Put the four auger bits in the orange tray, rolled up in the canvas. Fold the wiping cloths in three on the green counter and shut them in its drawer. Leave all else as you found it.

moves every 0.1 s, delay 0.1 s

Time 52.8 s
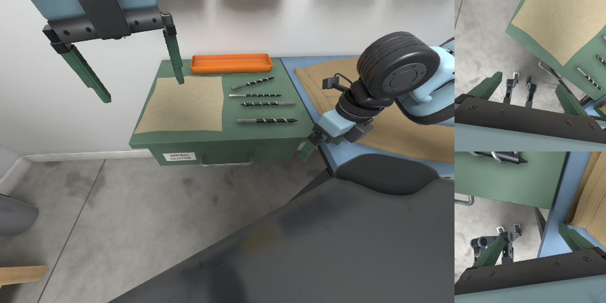C556 R561584309501600500590499544110e634542289 L463539309500600500590500544110e413499252 E474555

hold
E500491
E500467
E500434
E500401
E500378
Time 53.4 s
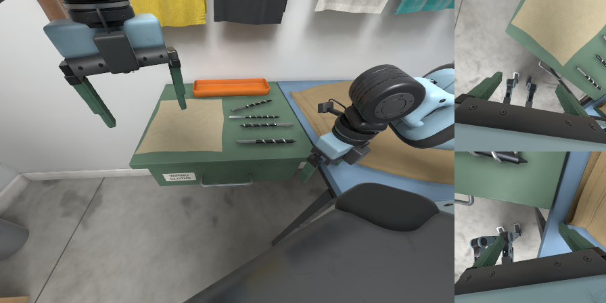C546 R561587307501600500590499544110e634545286 L463542307500600500590500544110e413502250 E474546

E500368
E499375
E499398
E500433
hold
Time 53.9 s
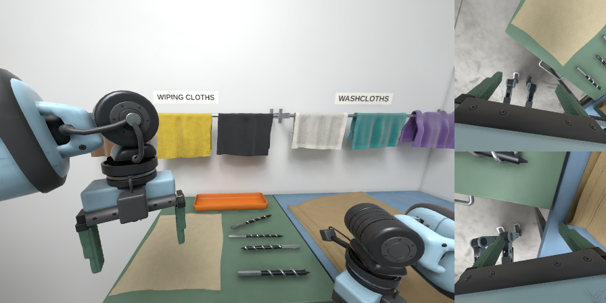C508 R561602304501600500590499544110e634560283 L463558304500600500590500544110e413518247 E474508

hold
hold
hold
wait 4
L502500500500500499500
L504501500500499497500
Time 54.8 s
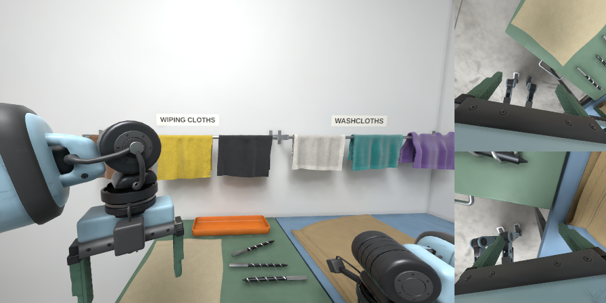C505 R562603304501600500590499544110e634561283 L463559304500600500590500544110e413519248 E474505

L507501500500499495500
L510501500500499494500e498499498
L513500500500498492500e498498497
L515499499500497490500e496501498
L517499499500497488500e495502498
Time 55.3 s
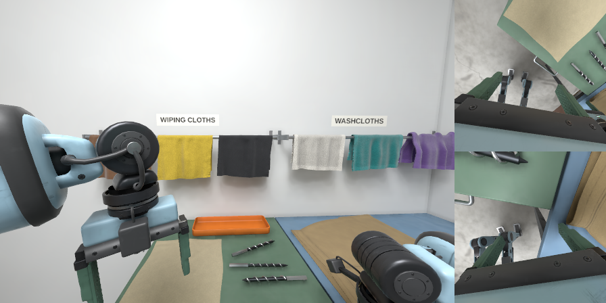C505 R562603304501600500590499544110e634561283 L469559304512599500588490547110e412519247 E474505

L520498500500496486500e495500497
L522496500499495484500e494501497
L524493500498494483500e494503498
L526491500498493481500e493503497
L527488501498492480500e492503496
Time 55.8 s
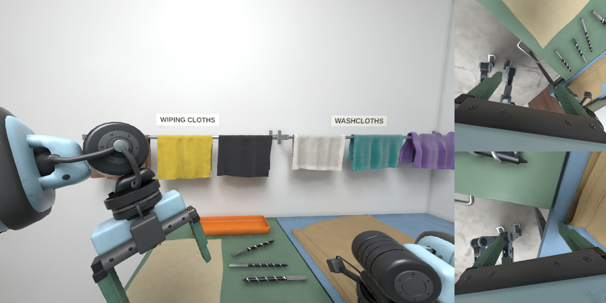C505 R562603304501600500590499544110e634561283 L480557304539592501577467555110e409520246 E474505

L527484502497490478500e492502496
L526480503495489476500e492502496
L524476504494488476500e492503496
L522472507494486475500e491503495
L519469510493485474500e490504495
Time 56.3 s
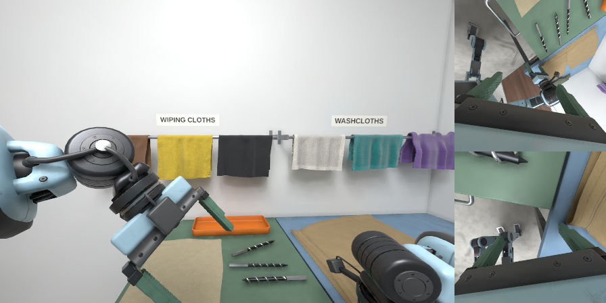C505 R562603304501600500590499544110e634561283 L494546306572569507545446571110e405521243 E474505

L515466513491484473500e491503495
L509465516489482472500e489505494
L503464520488481472500e490504494
L496464524487480471500e489506494
L488466527485478471500e489506494
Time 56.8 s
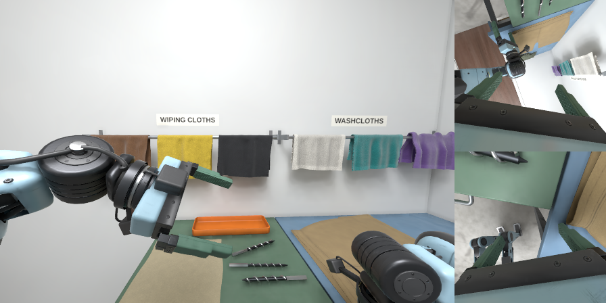C505 R562603304501600500590499544110e634561283 L499528315592529526491452587110e400523241 E474505

L481470530483478471500e489505493
L473474532482477472500e490504493
L466481534481476472500e490505493
L459489534479475472500
L453496532477474472500
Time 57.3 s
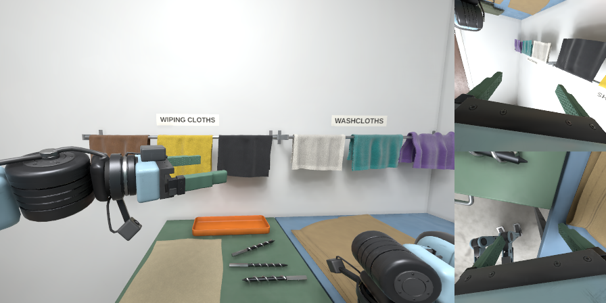C505 R562603304501600500590499544110e634561283 L488515330582498557443494582110e396525238 E474505

L449499525475476470500
L449499516475479468500e486506488
L452501507475482467500e485508487
L456506501474485468500e486506486
L460511497474487469500e487504485
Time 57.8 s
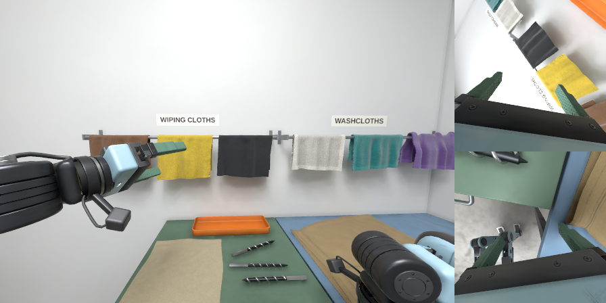C505 R562603304501600500590499544110e634561283 L459515340545496589436568536110e388528230 E474505

L464515493474487470500e488505486
L466521488473487472500e488505485
L465527484471486474500e488504483
L463532481471484478500
L462536478472483483500
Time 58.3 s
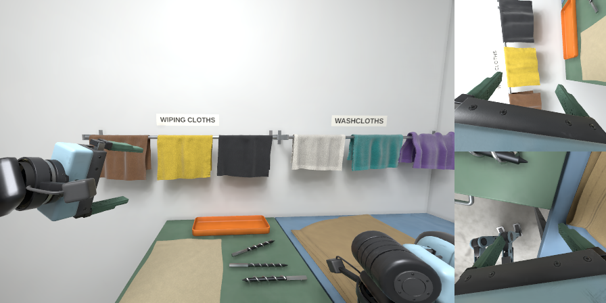C505 R562603304501600500590499544110e634561283 L439526334525525593480596480110e381530221 E474505

L463536474473483488500
L465536471473484492500
L466535467474484494500e494501488
L470532464475485495500e494503489
L473529462476487496500
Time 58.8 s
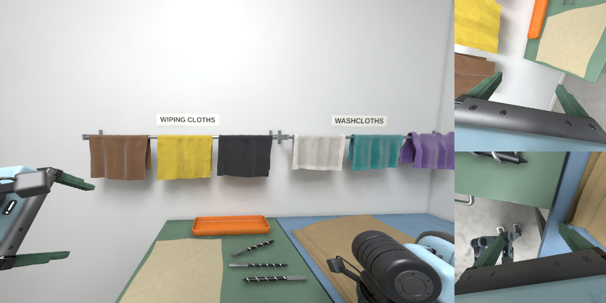C505 R562603304501600500590499544110e634561283 L420545318507564576511576436110e377531213 E474505

L477526460477489496500
L481523459478490497500
L483519459479490497500
L485515460480492498500
L487513461481493498500
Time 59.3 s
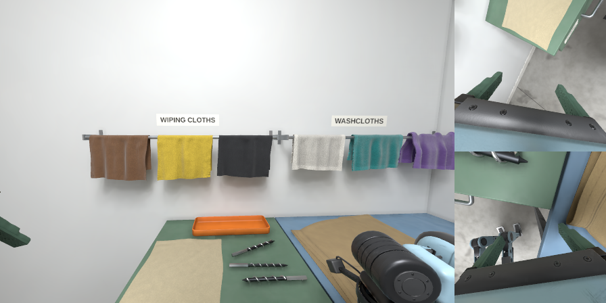C505 R562603304501600500590499544110e634561283 L410556298500587549529547416110e375531207 E474505

L489510464483494499500
L491508466484495499500
L493505469486496499500e497505495
L493504471487496499500e497505495
L494503475489497499500
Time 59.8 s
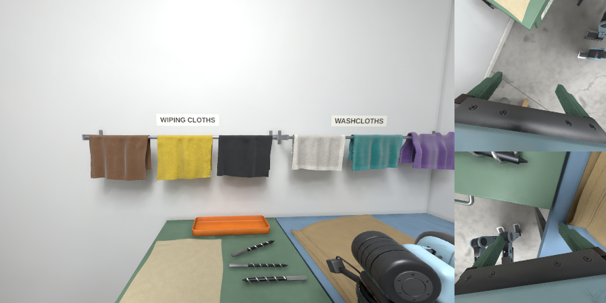C505 R562603304501600500590499544110e634561283 L405561279499598520539518410110e373532203 E474505

L496502478490498500500
L496501481492498500500
L497500485493498500500
L498500489495499500500
L499500494497500500500
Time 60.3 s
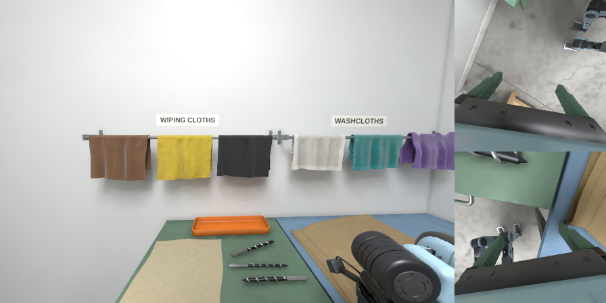C505 R562603304501600500590499544110e634561283 L403562267500600503544503410110e372533200 E474505

L499500497
hold
hold
R499489500500493500500
R498477501500487500500e491519512
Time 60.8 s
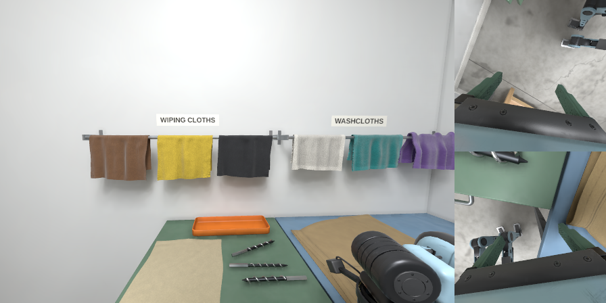C505 R562603304501600500590499544110e634561283 L402562266500600500544500410110e372533200 E474505

R497474501500484500500e488516515 L500500500
R496475501500484500500e486512517
R495478501500484500500e486508517
R494482500500484500493e488502515 L500500500
R493484500500484500500e490495513
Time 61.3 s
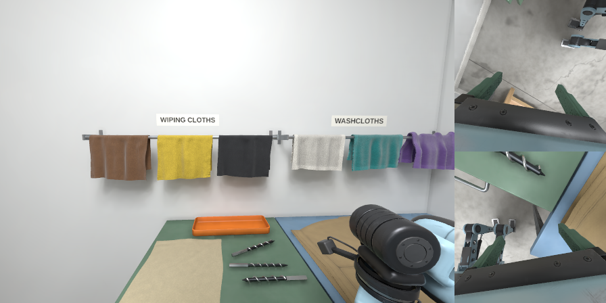C505 R560591304500600500575500566110e628568291 L402562266500600500544500410110e372533199 E474505

R492486499500483499493e492490512
R491487499500482499500e491488512
R490487499500482500494e491488511
R488488499500482500500e489488512
R487488499500482500493e489488512
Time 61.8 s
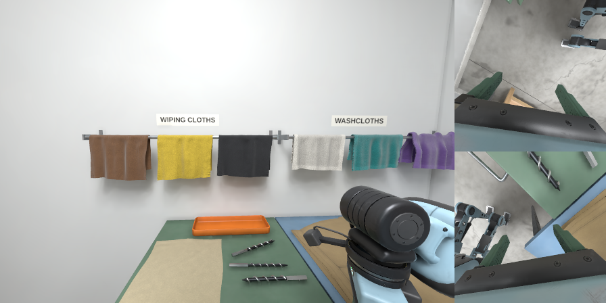C505 R555582304500600500547500588090e621562299 L402562266500600500544500410110e372533199 E474505

R486489498500482500500e485488513
R484489498500482500493e484489514
R483490497500482500500e482489514
R482491497500482500493e482491514
R481492497500482500500e480491514
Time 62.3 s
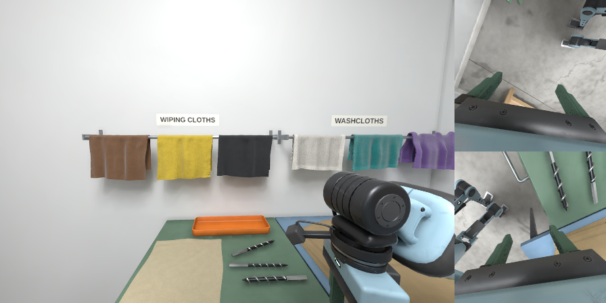C505 R546577303500600500515500599070e612557306 L402562266500600500544500410110e372533199 E474505

R479492497500482500494e477492515
R478493496500482500500e477491514
R478495496500482500493e480488511
R476495496500482500500e478487511
R475496495500482500494e478486510
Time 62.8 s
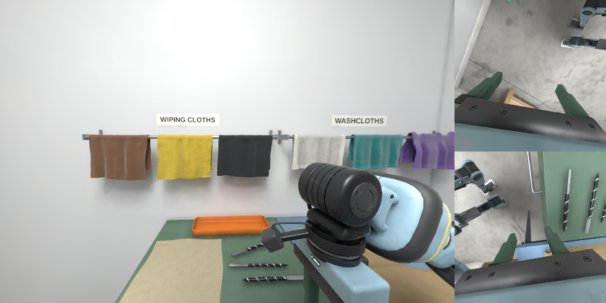C505 R536573301500600500484500599056e603552312 L402562265500600500544500410110e372533199 E474505

R474497495500482500500e478486509
R475498495500483500500e479487508
R484500497500489500500
hold
hold
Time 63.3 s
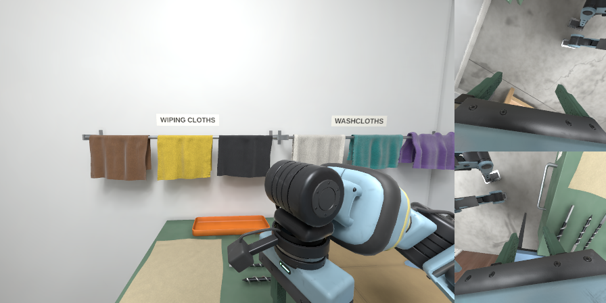C505 R524572299501600500456500590050e592546317 L402562266500600500544500410110e372533200 E474505

hold
hold
hold
B503502497
B511506487
B523511472
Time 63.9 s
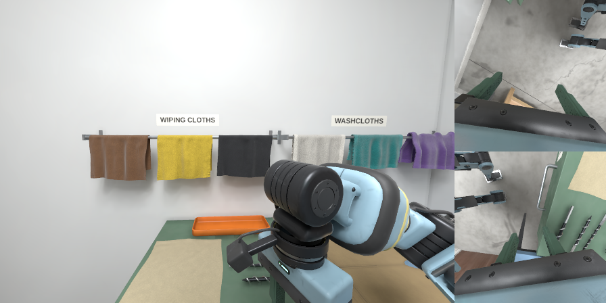C505 R524572299500600500456500590050e591546317 L402562266500600501544501410110e371533202 E474505

B536517457
B545522446
B552525438
B556526434
B558526433
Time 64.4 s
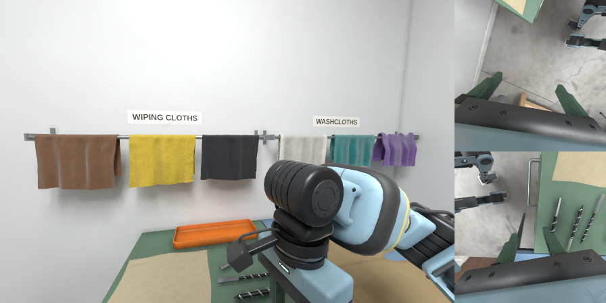C505 R524572299500600500456500590050e592546317 L402562266500600501544501410110e372533200 E474505

R500500501 B555525435
B550523440
B541519451
B531515463
B518509477
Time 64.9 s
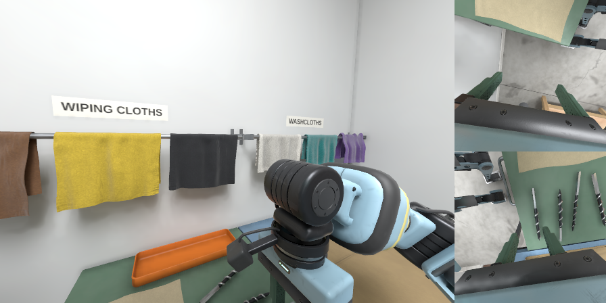C505 R524572299500600500456500590050e592546316 L402562265500600500544500410110e372533202 E474505

hold
hold
hold
hold
hold
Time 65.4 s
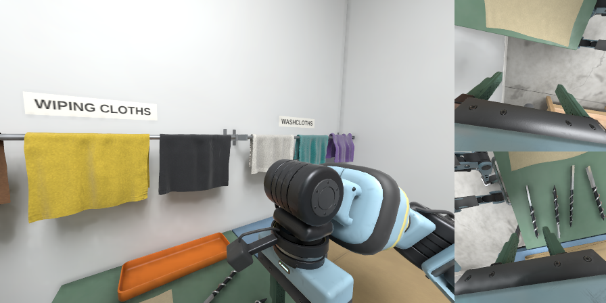C505 R524572299500600500456500590050e591546317 L402562266500600500544501410110e372533200 E474505

hold
hold
E502503
E513520
E532550
E554584
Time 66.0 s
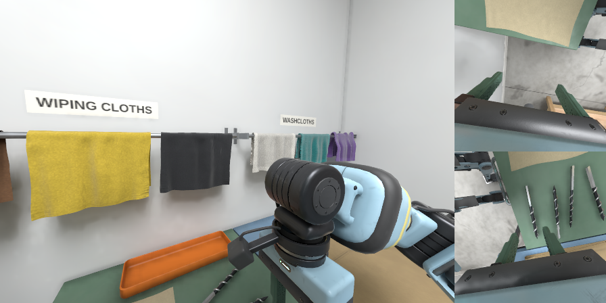C508 R526571298500600500458500591050e594545314 L403561268500600500541500409110e372532203 E476507

E571609
E576617
E570607
E551579
hold
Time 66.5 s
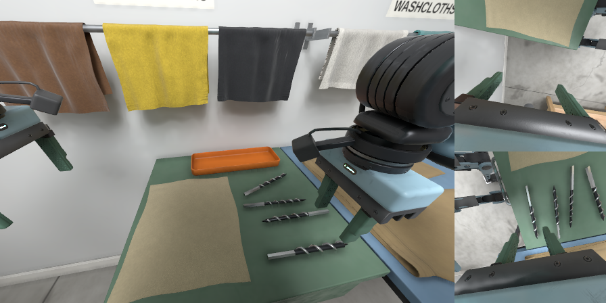C536 R547559288500600500489500599050e617533281 L421549297500600500510500401110e371520246 E494536

hold
hold
hold
hold
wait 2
R500509501e502498497
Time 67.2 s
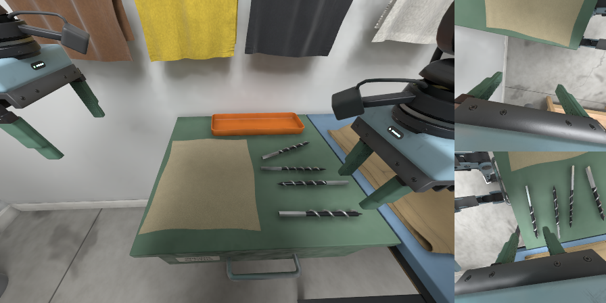C545 R553556284500600500499500600050e621530270 L429546306500600500500500400110e373517260 E500545

R500518501500499500497e506499494
R500521502e506499493
R500521502500499500497e506500495
R500521502500499500500e504503496
R500521502e504509498
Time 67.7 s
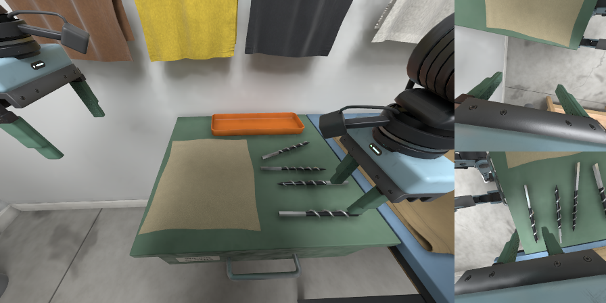C545 R553565285501600500498500600047e624530268 L429546306500600500500500400110e373517260 E500545

R500521502500499501500e503510498
R500522502500499501497
R500521502501499500500
R500520501501499500500
R500512501500499500500
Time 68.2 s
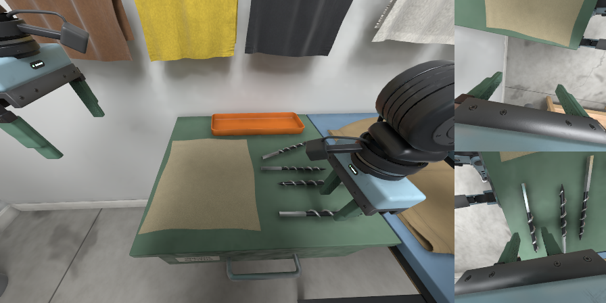C545 R553576286500600500496500600044e625534267 L429546306500600500500500400110e373517260 E500545

hold
hold
hold
R500501500
R499504500
R499506500
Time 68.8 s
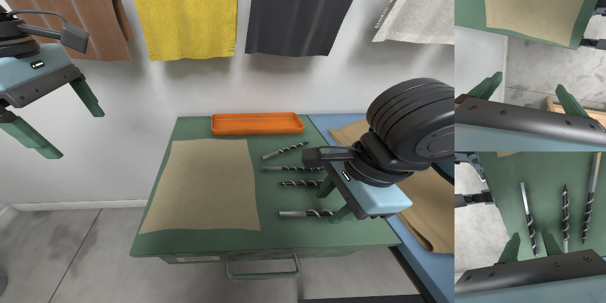C545 R553579286500600500495500600044e625537267 L429546306500600500500500400110e373517260 E500545

R500506500
R500505501
R500505501
R500506501
R500506500
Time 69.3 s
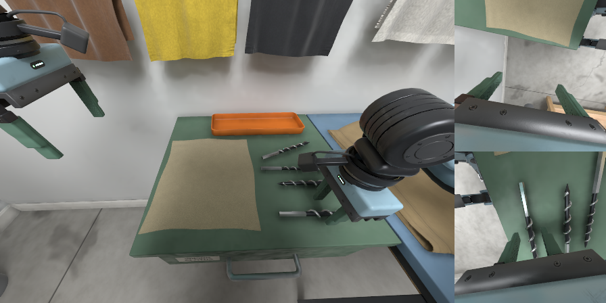C545 R553582286500600500495500600044e625538267 L429546306500600500500500400110e373517260 E500545

R499506500
R499506500
R500506501
R500505501
R500505500
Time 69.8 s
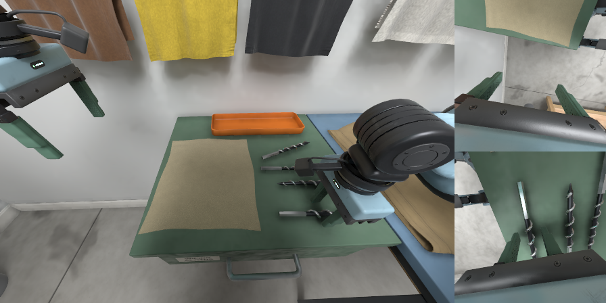C545 R553585287500600500495500600044e625539267 L429546306500600500500500400110e373517260 E500545

R500505500
R500506500
R500506500
R500506500
R500505500
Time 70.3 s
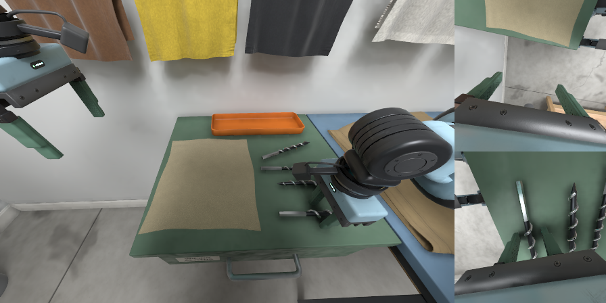C545 R552589287500600500495500600044e625541267 L429546306500600500500500400110e373517260 E500545

R500504500
R500500500
hold
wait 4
R500499500500500500486
R500498500
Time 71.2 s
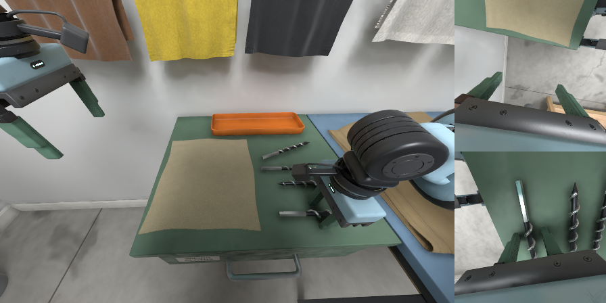C545 R553589286500600500495500600041e625541267 L429546306500600500500500400110e373517260 E500545

hold
hold
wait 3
R500500499500500500470
hold
R500500500
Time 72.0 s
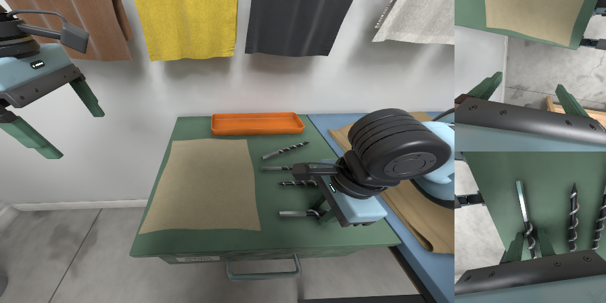C545 R552588286500600500495500600019e625541267 L429546306500600500500500400110e373517260 E500545

hold
hold
hold
R499492500
R499484500
R498481501
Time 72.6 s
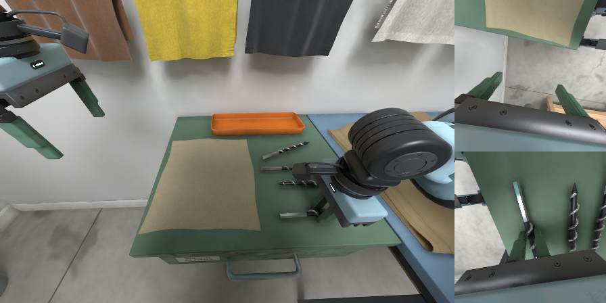C545 R552586286500600500495500600018e625540267 L429546306500600500500500400110e373517260 E500545

R496483502
R495486502
R494490502
R490494504
R485496506
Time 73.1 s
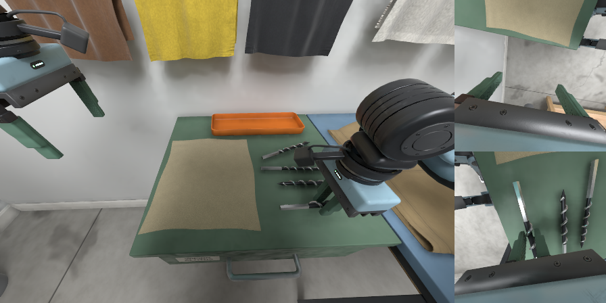C545 R550579288500600500495500600018e622537271 L429546306500600500500500400110e373517260 E500545

R478497508
R472497510
R465497513500501501500e468494524
R460497515e463494525
R457498516e458496525
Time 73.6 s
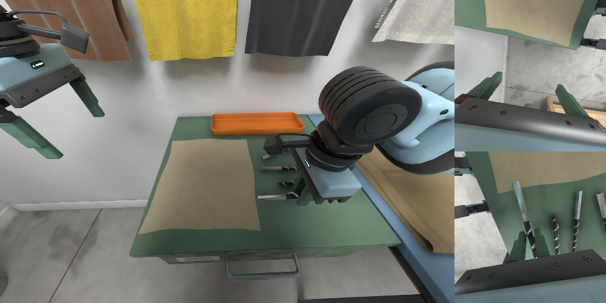C545 R537577292500600500496500600018e611535280 L429546306500600500500500400110e373517260 E500545

R454498517e456495523
R453498518
R453498517
R455499517
R457499516
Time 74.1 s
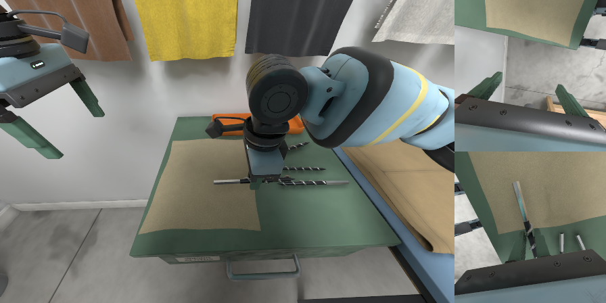C545 R513576302500600500496500600018e587533292 L429546306500600500500500400110e373517260 E500545

R461499515500501500500
R465499513
R472499511
R479500509e478496501
R485501507e486497500
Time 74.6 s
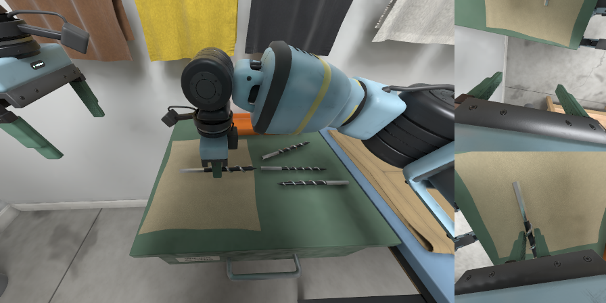C545 R492576310500600500497500600018e565532295 L429546306500600500500500400110e373517260 E500545

R488503505e489500500
R490506504e491502500
R491509504
R492511504
R493512503
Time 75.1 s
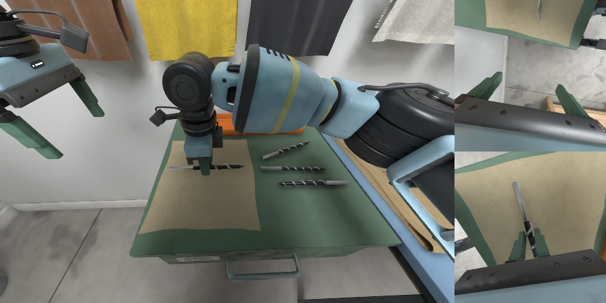C545 R486579313500600500497500600018e559534295 L429546306500600500500500400110e373517260 E500545

R495513502
R497513501
R499508500
hold
hold
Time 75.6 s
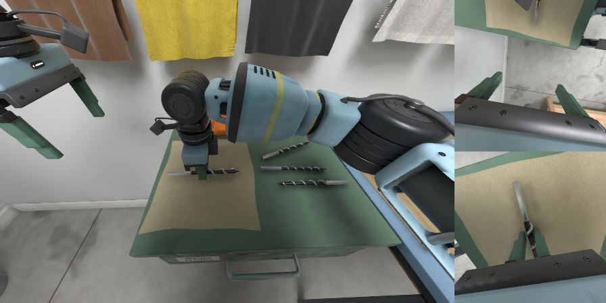C545 R484585314500600500497500600018e558536295 L429546306500600500500500400110e373517260 E500545

R500500500
R500502500
R500503500
R500504500
R500504500
R500504500
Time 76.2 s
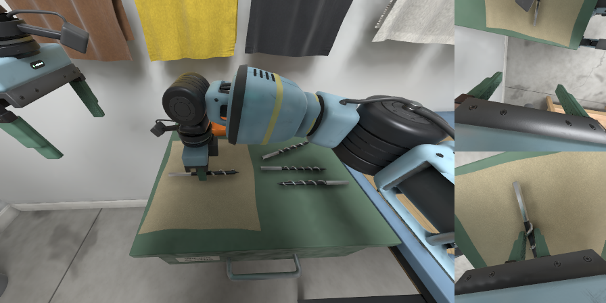C545 R484587314500600500497500600018e558537296 L429546306500600500500500400110e373517260 E500545

R500504500499501501500
R500504500
R500504500500500500500
R500500500500500500500
hold
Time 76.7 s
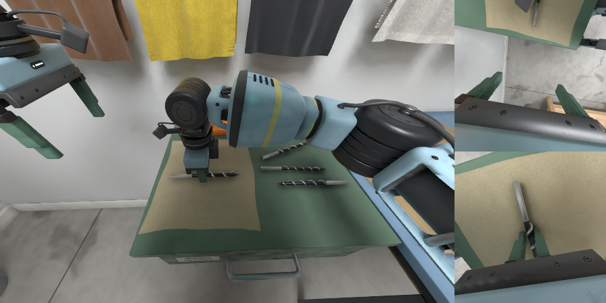C545 R484588314500600500498500600018e558538296 L429546306500600500500500400110e373517260 E500545

hold
hold
hold
hold
R500500500500500500512
hold
